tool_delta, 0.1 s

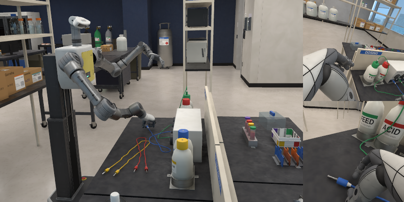R -45 754 2007, -12 92 37, 96 1 29, 13, tips 16 30 122, 18 71 124, 6 47 80, -11 43 71. L 24 366 2492, -10 64 -76, -99 0 14, 104, tips 9 10 133, 25 -112 135, 7 -113 135, -11 -113 131. Base. Camera 772, -1 27 96, 100 3 0

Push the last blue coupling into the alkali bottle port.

R499500516499502501498t500501500i500498499m501500500r500500500 L500500500t500500500m500500500 B500500500
